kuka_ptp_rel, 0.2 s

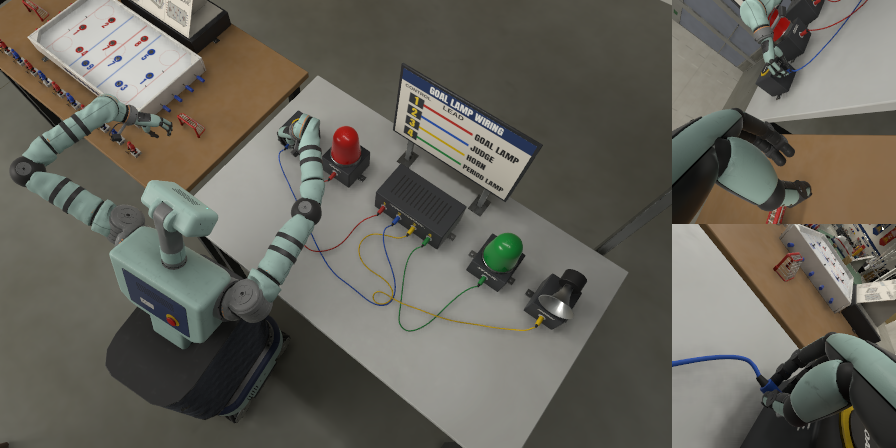R joints 111 28 -72 42 -84 81 104, 688 21 51, 4 0 -100, 9 100 1, 6, tips 16 31 103, 18 50 105, 1 50 104. L joints 80 126 -55 115 159 -61 -25, 464 370 147, 9 -5 -99, -68 73 -10, 28, tips 13 -19 105, 18 -60 105, 3 -60 106. Torso joints 98. Base. Camera -34 -657 1526, 34 23 -91, 52 -86 -3

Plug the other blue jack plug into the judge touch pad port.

R: PTP_REL {A1 -0.01, A2 0.09, A3 0.00, A4 0.19, A5 -0.01, A6 -0.06, A7 0.11}
R: GRIP(0.0)
R: SET_thumb({thumb_x -1.6, thumb_y -16.3, thumb_z 13.5})
R: SET_index({index_x 0.7, index_y 11.5, index_z 7.7})
R: SET_middle({middle_x -0.8, middle_y 6.5, middle_z 4.2})
L: PTP_REL {A1 0.03, A2 0.08, A3 -0.01, A4 0.07, A5 0.03, A6 0.02, A7 -0.02}
